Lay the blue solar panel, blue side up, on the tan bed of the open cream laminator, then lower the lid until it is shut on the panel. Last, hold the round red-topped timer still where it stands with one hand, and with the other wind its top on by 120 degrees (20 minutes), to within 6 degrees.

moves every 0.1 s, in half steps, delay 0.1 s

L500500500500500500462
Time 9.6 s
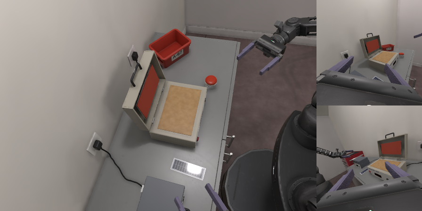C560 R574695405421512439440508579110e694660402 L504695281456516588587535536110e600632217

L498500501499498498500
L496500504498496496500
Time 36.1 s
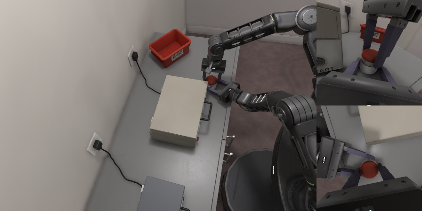C560 R542750426500600500403500525061e623657423 L541757427438535570575500566061e588663332

R502498499500594500500
R502498499502580499500
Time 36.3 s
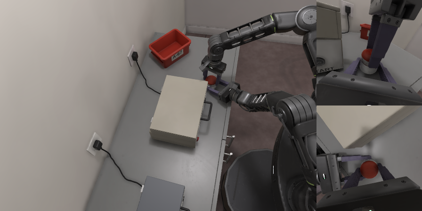C560 R542750426500600500425500566061e623658423 L542757427438536570575500566061e588663332

R502498499502564499500
R502498499502546499500
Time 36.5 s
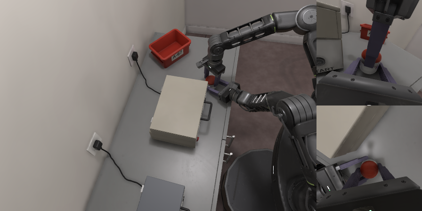C560 R542750426500600500446500584061e623657422 L542757427438536570575500567061e588663332

R502498499502528499500
R502498499502514499500
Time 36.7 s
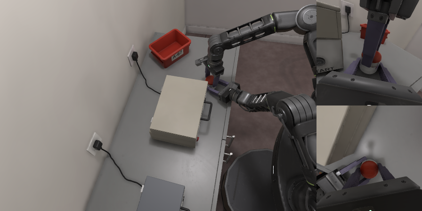C560 R542750426500600500457500590061e622656422 L542757427438536570575500566061e588663332

hold
hold
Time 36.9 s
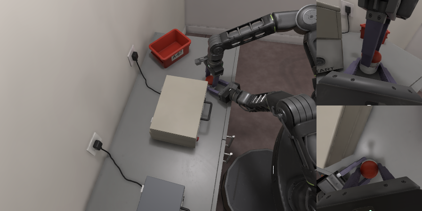C560 R542750426500600500463500593061e622656422 L542757427438535570575500566061e588663332

R502498499500500500517 L498498496500498500517
hold
hold
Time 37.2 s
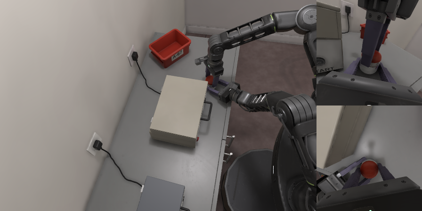C560 R542750426500600499463501593061e622656422 L542757427438536570575500567061e588663332

R501498497502498499500
hold
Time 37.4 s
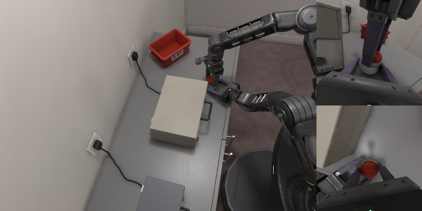C560 R542750426500600499463501593061e622656422 L541757427437536569574500567075e588663332

hold
hold
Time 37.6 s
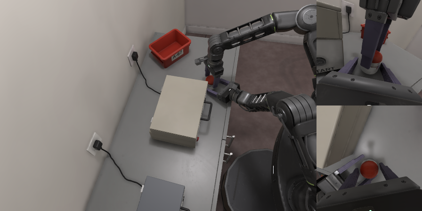C560 R542750426500600500463500593077e622656422 L541757427437536569574500567078e588663332

hold
R501496497 L503498496
R501490497 L505496493
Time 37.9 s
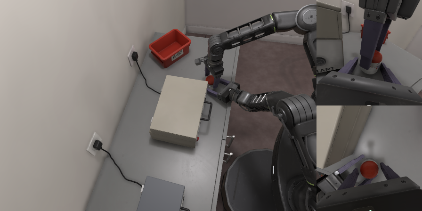C560 R542750426501600500463500593078e622655422 L541757427437536569574500567078e588663332

R501480497 L512492488
R504466496 L522486476
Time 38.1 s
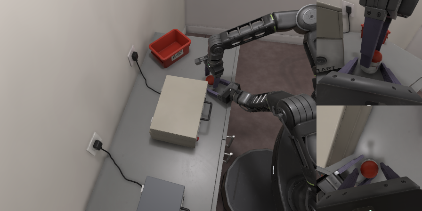C560 R542749426500600500463500593078e622655422 L542757426437536569574500567078e588662332

R510450493 L531480464
R523438484 L541472453
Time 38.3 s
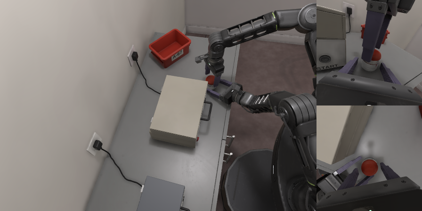C560 R542745426500600500463500593078e623654421 L545755423437536569574500567078e589660331

R534430474 L549464445e522452478
R544428467 L550456444e527448473
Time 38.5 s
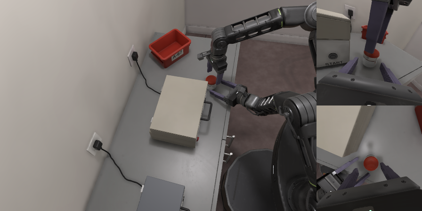C560 R545738424500600500462500593078e626650419 L549752418437536569574500567078e590656329

R546432466 L549456445e525450470
R539444472 L541462453
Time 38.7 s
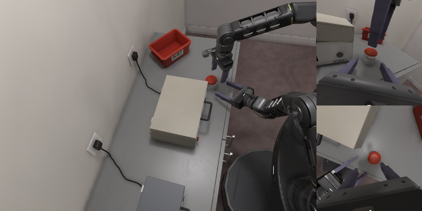C560 R550730421500600501463500593078e631643415 L555747412438536570574500567078e593650326

R531458476 L531470464
R522472482 L520478477
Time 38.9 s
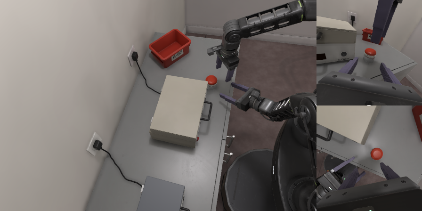C560 R553725418500600501462499593078e635638411 L558744408438536570574500567078e595645322

R514482488 L512486483
R506490495 L507494492
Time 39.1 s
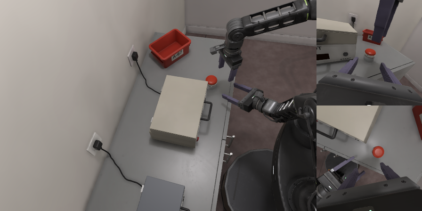C560 R556722416500600500462500593078e637635407 L561742405437536569574500567078e596642320

R503496496
L502498499
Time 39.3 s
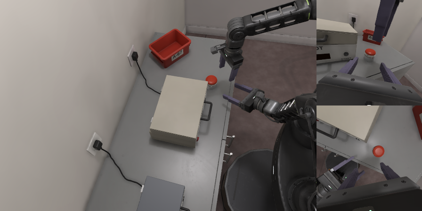C560 R556721416500600500463500593078e638634407 L561741405437536569574500567078e596642320

hold
hold
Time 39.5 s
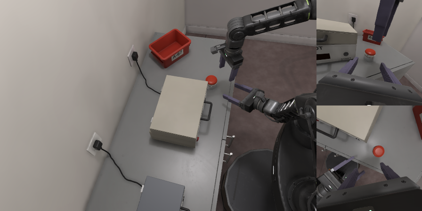C560 R556721416500600500463500593078e638634407 L561741405437536569574500567078e596642320

hold
hold
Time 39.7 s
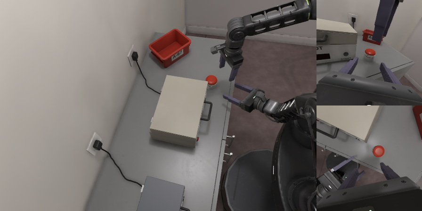C560 R556721416500600500463500593078e638634407 L561741405437536569574500567078e597642320

hold
hold
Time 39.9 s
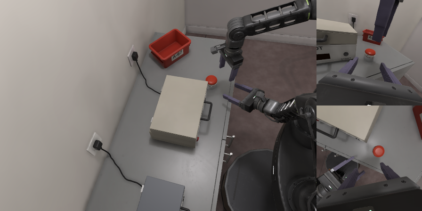C560 R556721416500600500463500593078e638634407 L561741405437536569574500567078e597642320

hold
hold
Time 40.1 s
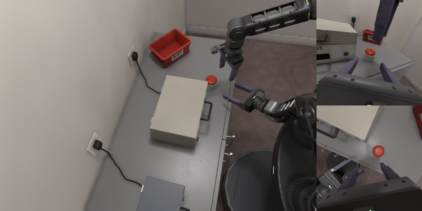C560 R556721416500600500463500593078e638634407 L561741405437536569574500567078e597642320

hold
hold
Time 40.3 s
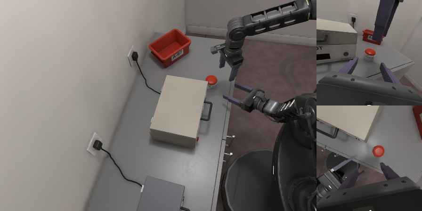C560 R556721416500600500463500593078e638634407 L561741405437536569574500567078e597642320

hold
hold
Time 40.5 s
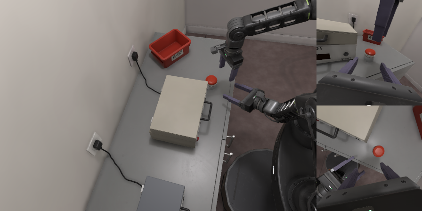C560 R556721416500600500463500593078e638634407 L561741405437536569574500567078e597642320

hold
hold
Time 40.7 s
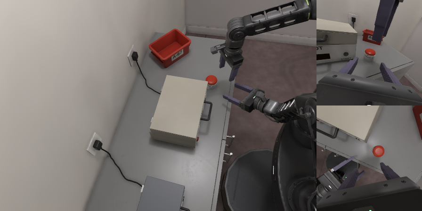C560 R556721416500600500463500593078e638634407 L561741405437536569574500567078e597642320

done
